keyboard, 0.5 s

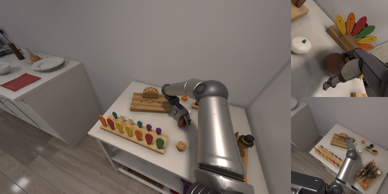R 218 563 415, 10 99 -10, 70 -14 -70, 81, tips 13 -10 103, 18 89 104, 3 90 105, -11 90 102. Base. Head -24 43. Camera 1458, 0 68 73, 100 0 0

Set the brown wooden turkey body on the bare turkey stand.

> a1 f1 x14 thumb 0 17 1 index 0 -2 0 middle 0 -14 0 ring 0 -9 1
